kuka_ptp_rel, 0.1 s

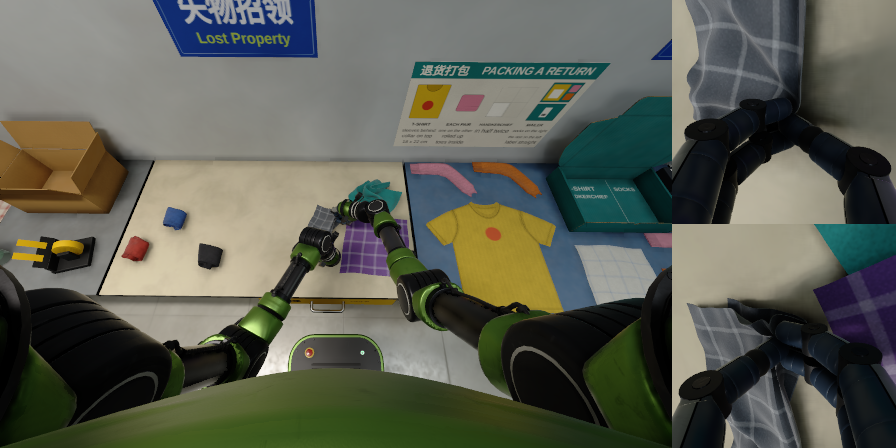R joints -10 18 50 73 -45 78, 617 -13 824, 27 30 -92, -38 -84 -38, 0, tips 0 -5 145, 12 3 146, -12 4 146. L joints -26 -1 84 18 -76 84, 451 62 823, 29 28 -91, -38 -84 -38, 0, tips 0 5 144, 12 -3 146, -12 3 144. Torso joints 768. Base. Head 0 62. Camera 98 0 1754, 47 0 -88, 0 -100 0

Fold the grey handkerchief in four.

R: PTP_REL {A1 0.46, A2 -0.49, A3 0.58, A4 -0.14, A5 -0.44, A6 -0.04}
R: GRIP(0.2)
L: PTP_REL {A1 -0.48, A2 0.12, A3 -0.10, A4 -0.06, A5 0.13, A6 0.47}
